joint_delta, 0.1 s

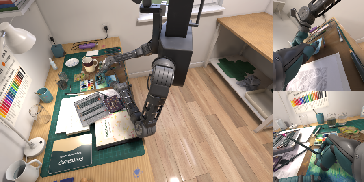R joints 30 25 -44 84 70 -44 19, 559 -2 768, -24 67 -70, 95 33 -1, 0, tips 19 37 105, 19 53 107, 7 45 63, -10 43 56. L joints 8 29 -48 115 14 -46 14, 424 -3 726, 19 -18 -97, -70 66 -26, 21, tips 55 -104 75, 24 -134 108, 5 -146 109, -15 -135 107. Torso joints 369. Base. Camera 23 804 1678, 18 -64 -75, -98 -22 -5

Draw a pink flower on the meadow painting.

R499499500499500501500500t502515491i504485489r500500500 L507495493490508470499485t500500500i500509507m500502502r500504503
